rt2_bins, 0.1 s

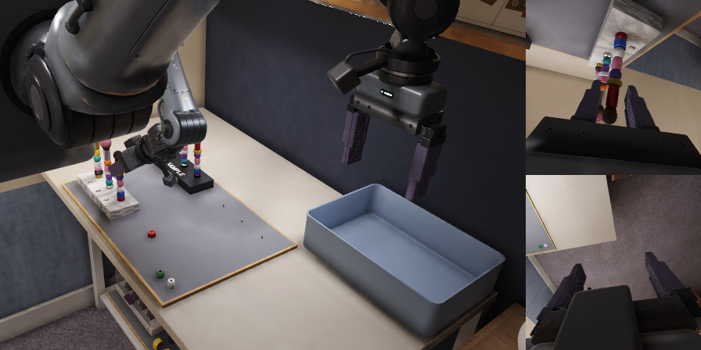R 344 -409 485, 0 0 -100, 0 -100 0, 94. L 324 343 138, -20 75 -64, -97 -26 0, 38. Base. Camera -151 -746 792, 57 66 -49, 78 -62 7

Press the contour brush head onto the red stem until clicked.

0 128 128 128 128 128 128 0 129 125 130 128 128 128 152 128 128 128
